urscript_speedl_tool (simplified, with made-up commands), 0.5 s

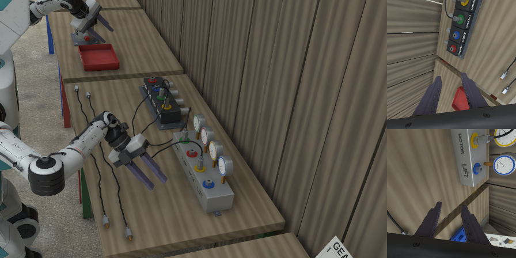R -32 1014 1204, 67 73 -15, 72 -68 -14, 46. L -293 802 1871, 45 72 52, -50 69 -53, 46. Base. Camera 1144, 5 55 83, 100 -9 0

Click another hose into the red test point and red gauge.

right: speedl(in_tool([-0.106, -0.056, -0.016, 0.24, -0.47, -0.46]), a=5)
right: rq_move(163)
left: speedl(in_tool([-0.128, 0.152, 0.111, -0.24, -0.48, 0.45]), a=5)
left: rq_move(163)
set_base([0.000, 0.000, 0.000])
